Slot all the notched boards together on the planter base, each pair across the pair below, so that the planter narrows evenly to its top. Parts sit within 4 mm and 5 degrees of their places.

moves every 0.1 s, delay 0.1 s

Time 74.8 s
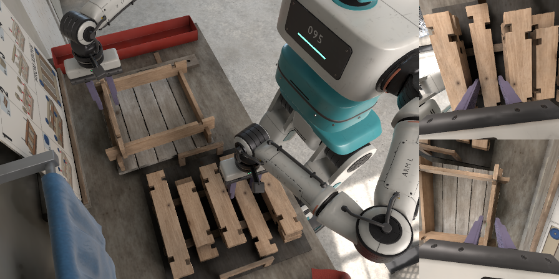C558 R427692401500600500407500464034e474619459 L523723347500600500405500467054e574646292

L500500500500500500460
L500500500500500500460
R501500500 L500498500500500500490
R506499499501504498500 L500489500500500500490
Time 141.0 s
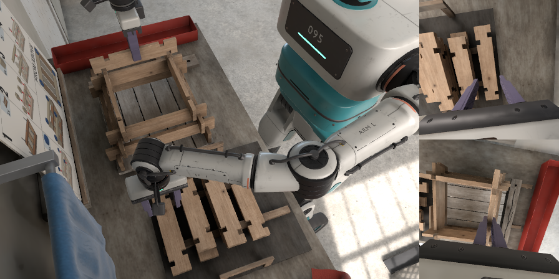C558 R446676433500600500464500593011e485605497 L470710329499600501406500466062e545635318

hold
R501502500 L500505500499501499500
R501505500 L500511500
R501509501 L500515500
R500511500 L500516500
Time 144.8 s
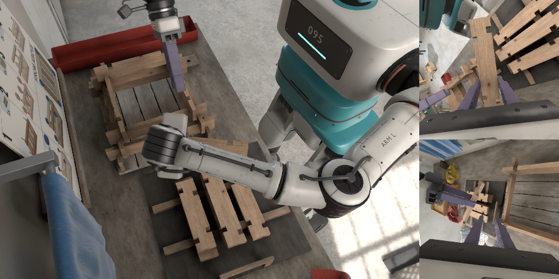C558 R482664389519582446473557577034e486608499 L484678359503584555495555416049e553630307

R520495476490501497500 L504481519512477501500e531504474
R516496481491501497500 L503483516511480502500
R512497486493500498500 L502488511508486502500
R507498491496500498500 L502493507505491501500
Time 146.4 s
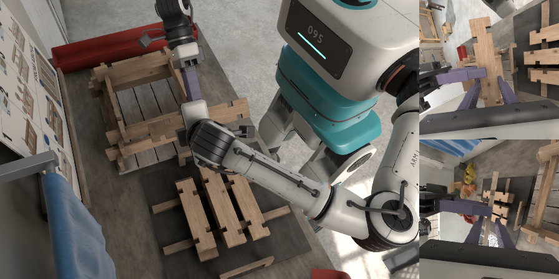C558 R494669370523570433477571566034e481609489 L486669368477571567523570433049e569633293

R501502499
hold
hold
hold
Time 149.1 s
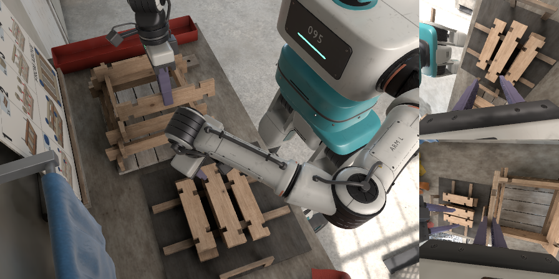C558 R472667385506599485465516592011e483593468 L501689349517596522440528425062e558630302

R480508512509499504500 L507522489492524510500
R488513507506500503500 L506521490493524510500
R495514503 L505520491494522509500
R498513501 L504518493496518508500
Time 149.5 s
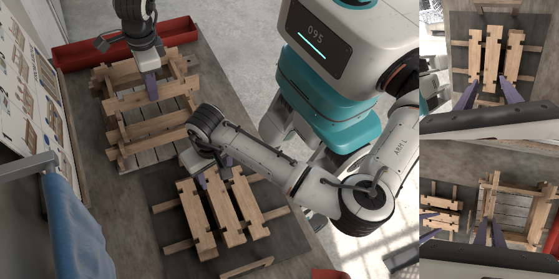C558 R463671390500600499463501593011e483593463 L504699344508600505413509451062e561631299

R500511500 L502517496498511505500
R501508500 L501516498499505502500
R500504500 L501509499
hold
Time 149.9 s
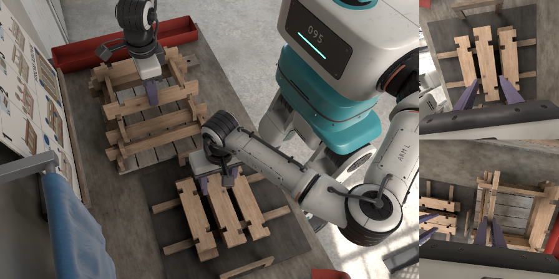C558 R463676391500600500464500593011e482595462 L506707342500600500405500468062e565634296

L500500500
hold
hold
R500500500
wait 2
R500503500 L500502500
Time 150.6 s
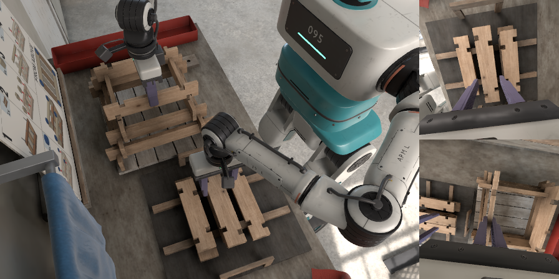C558 R462676391500600499464500593011e482595462 L506707342500600500405500468062e565634296

R500506500501500500500 L500505500
R499509500 L500508500
R499510499 L500509500500500501500
R500511500 L500509500
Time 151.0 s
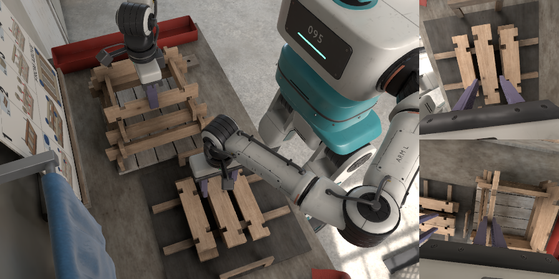C558 R462679391500600500464500593011e482596462 L505710342500600500405500468062e565635296

R501512500 L500508500
R500512500 L500507500
R500511500 L500505500
R500506500
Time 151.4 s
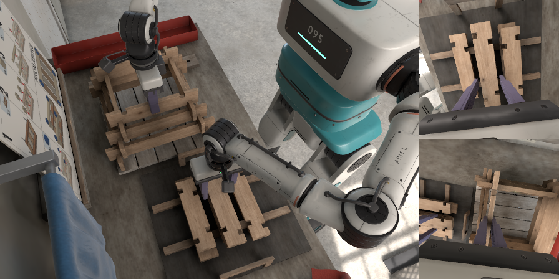C558 R462684391500600500464500593011e481598461 L505713342499600500405499468062e565637296

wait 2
R500503500500500500523 L500500500500500500460
L500500500500500500460
L500500500500500500460
hold
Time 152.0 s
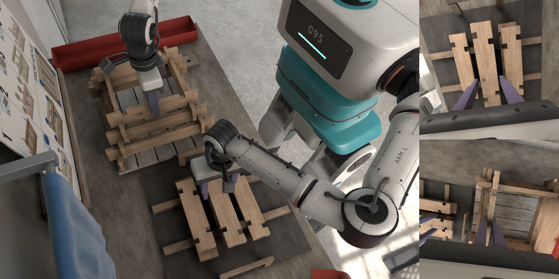C558 R462685391500600500464500593017e480599461 L506713342499600500405499468062e565638296

L500500500500500500460
L500500500500500500490
R500496500 L500494500500501500490
R500491500 L500484500500501500490
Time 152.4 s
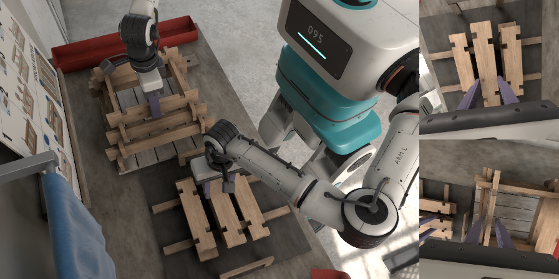C558 R462685391500600500464500593034e480599461 L506712342499600500405499468049e565637296

R500485500 L499474502500505502500e501483498
R500480500e506489501 L498470507499512506500
R502475499499500500500 L497471511498519509500
R506473497496500499500 L496476514498524511500
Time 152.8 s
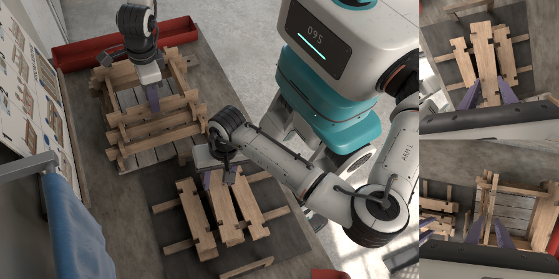C558 R462678391500600500464500593034e482596461 L505702344493600499402493480049e566632295

R512477495492500497500 L495480516499525513500
R518486492487500495500 L495480517501526513500
R522492490485501493500 L496479518502526513500
R523493489484501493500 L496480519503526513500
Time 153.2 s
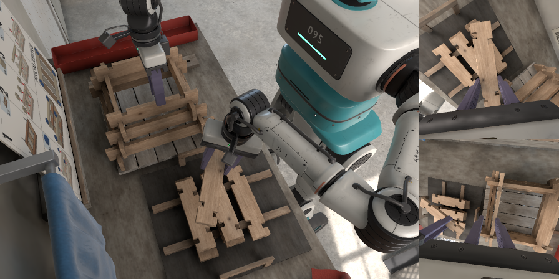C558 R470669387506598482465519592034e483595472 L503692352473596507407472523049e572629292

R523493489483501493500 L496480519505526512500
R524493489483501493500 L497480519506526511500
R523493490483501493500 L498479519507526511500
R523492490483500494500 L499479520508526511500
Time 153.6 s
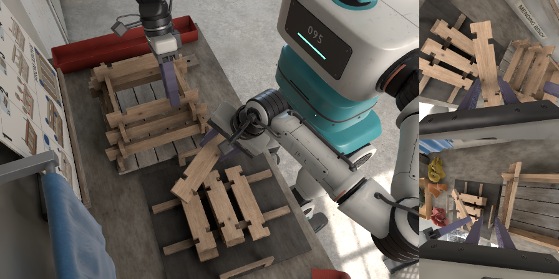C558 R480666382515590458469544584034e483600484 L502683360463589528429454553049e579631288

R522492491484500494500 L500479521510527510500e511507496
R519492492486501494500 L501479521510527509500
R516494493488501495500 L500479519510525508500
R513495494490500496500 L501482517510522506500
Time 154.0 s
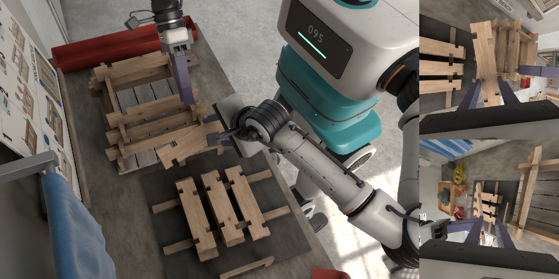C558 R487663379520579442474562574034e483605492 L502675368466579551457439566049e582634287

R510496495493500497500 L501486513508518504500
R507497497495500498500 L501490509506512503500
R504498499497500499500 L501494505504507502500
L501498502
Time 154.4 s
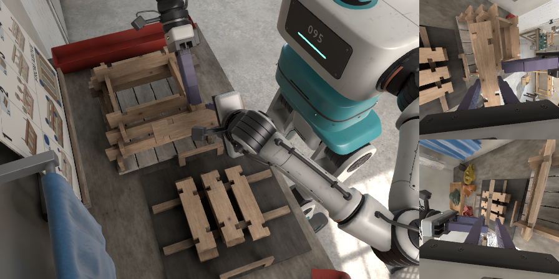C558 R491661377523571434476570567034e484609496 L502669373476571566476429567049e580638288

hold
hold
R504509491
R507517483
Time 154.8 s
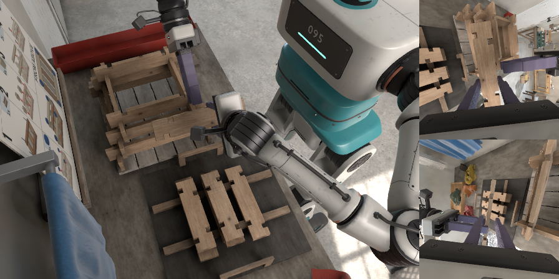C558 R492662377523571434476570567034e484609497 L502669374477570567477429567049e579639288

R508519482
R506515485499501500466
R504509491
hold
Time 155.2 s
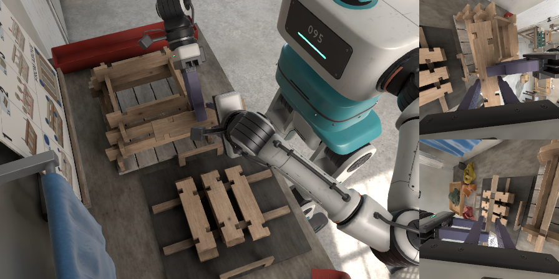C558 R495669370523571433477571567026e480609489 L502669374476570567477429567049e579639288

L500499500
hold
hold
L500500500500500500523
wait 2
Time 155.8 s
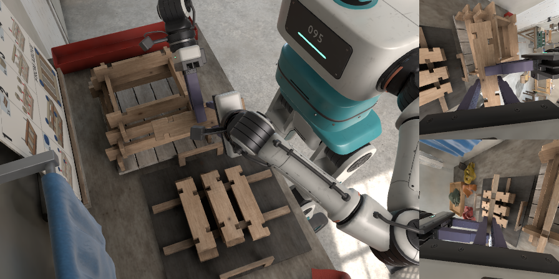C558 R495669369523571433477571567011e481609489 L502669374477570567477429567049e579639289

hold
L501499499
L502495494
R499499501501499500500 L503490489499499500492
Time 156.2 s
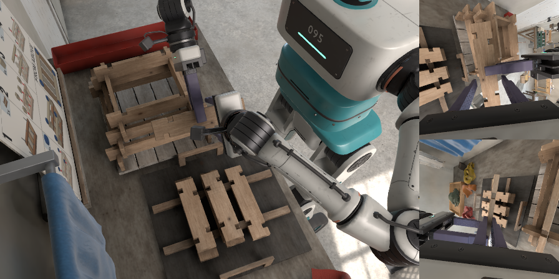C558 R495669370523571433477571567011e481609489 L502669374477570567477429567072e579639288

R495499504503495501500 L502490482498496499500
R490500507505491502500 L501494477496491498500
R483500512508486504500 L496507475493484496500e513486494
R478499516511481506500e496496481 L491519476490478494500
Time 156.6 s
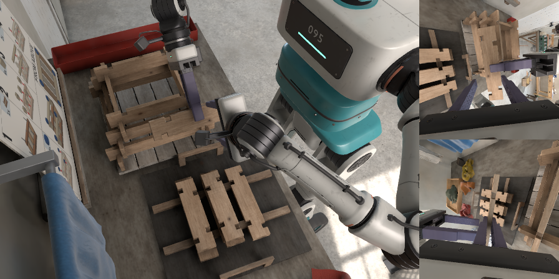C558 R492669372527575440469566568011e479610486 L503665365471574561469433567064e585634286

R474498519512477508500e496492475 L489525477489475493500
R471497519512476509500e496492472 L489525477490475493500
R470498520511476510500e497493472 L490526477491475491500
R469498520510476512500e499491473 L491525476491475490500
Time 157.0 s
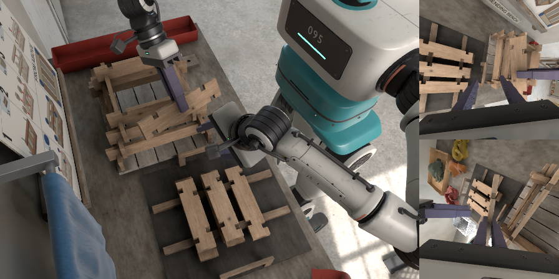C558 R482668379534586461443552564011e478608478 L499675356463584540443445561064e585630286

R468498520509475513500 L492525477492475490500
R467498520508475513500 L492524477493474489500
R466499520507475513500 L493525478494474488500
R464500520505474513500 L494525478496475488500
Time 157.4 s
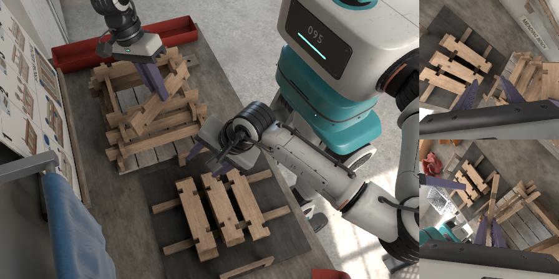C558 R466667389527596488413529539011e478605466 L495687345468594513413465535064e574628290

R463500519503474512500 L495524479497475488500
R464501518502473510500 L495524480498475488500
R464501519501473509500 L495524481499475488500
R464501518499473509500 L495523481500475488500
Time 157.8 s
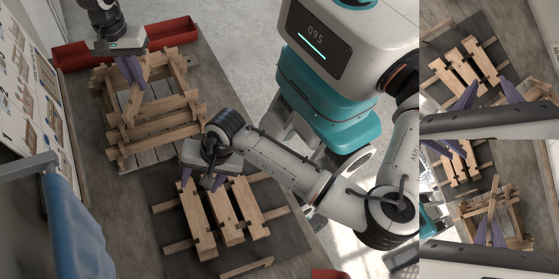C558 R452667396515599499401515506011e478605463 L493696337481598501402481505064e568629294

R467500515499476509500 L495521483501478489500
R473501512499480507500e501499506 L496520487502482491500
R482504508499486505500 L497518492501489495500
R489506505499492503500 L499515497500495498500
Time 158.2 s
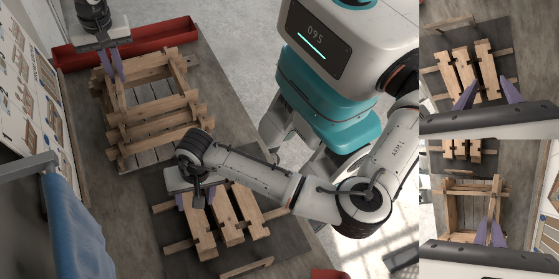C558 R439668403503600501404503471011e477606465 L491706329498600499404498472064e560633300

R496505502 L500508499
L500503499
hold
hold
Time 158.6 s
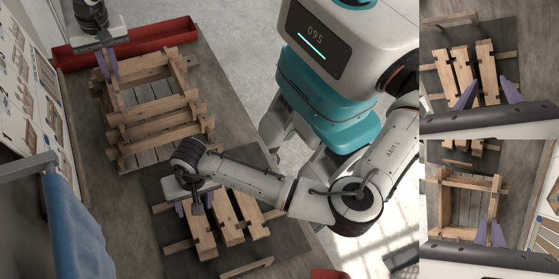C558 R436670404500600500407500464011e477607467 L490710329500600500405500468064e559635301

R500500500
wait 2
R499504501499499500500 L500506501
R499508502 L500512502
R499512502 L500516501
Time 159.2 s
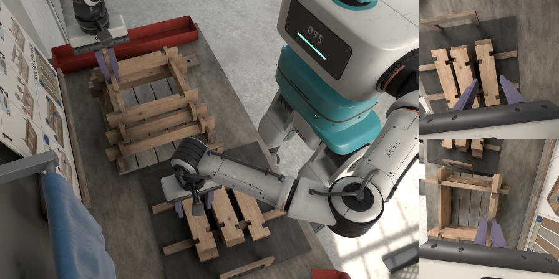C558 R436671404500600499407500463011e477608468 L490712329500600500405500468064e559637301

R500514500 L500516500
R500515500 L501515500501500500500e501505500
R500513500 L500511500e501503500
R500508500 L500505500e500501500
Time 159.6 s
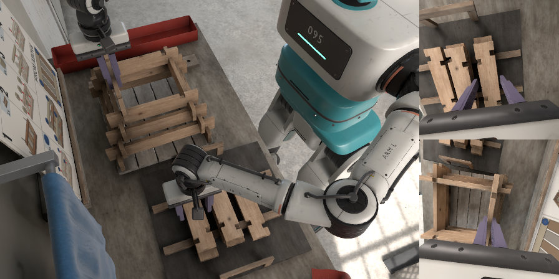C558 R435676405500600499407500463011e476610468 L491718329500600500405500468064e559639301

R500503500 L500502500
hold
hold
hold
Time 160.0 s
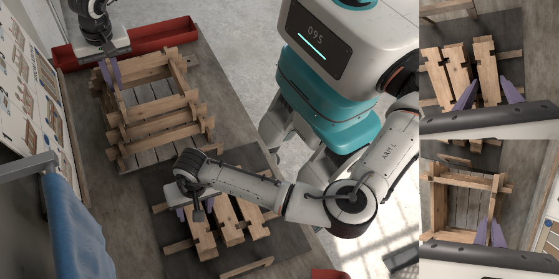C558 R435678405500600500407500463011e476610468 L491719329500600500405500468064e559639301

hold
R500501500499500500523 L500500500500500500460
L500500500500500500460
L500500500500500500460
L500500500500500500460
L500500500500500500490
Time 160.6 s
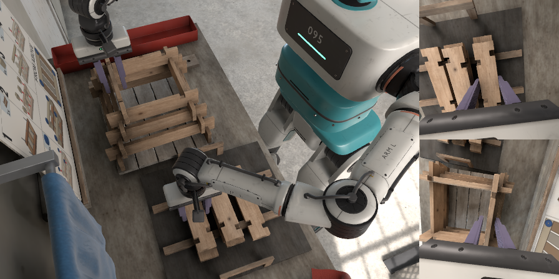C558 R435679405500600499407500463034e476610468 L491719329500600500405500468050e559639301

L500500500500500500490
R500498500 L496496499500500500490
R500493500 L491490497
R500488500 L479488493
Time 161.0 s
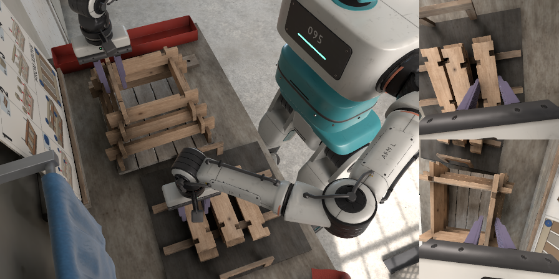C558 R435677405500600499407500463034e476610469 L489718328500600500405500468050e558639302

R500485500 L464493488
R500484500 L461502487
R500484500 L470512491499499501500
R500485500 L483516494
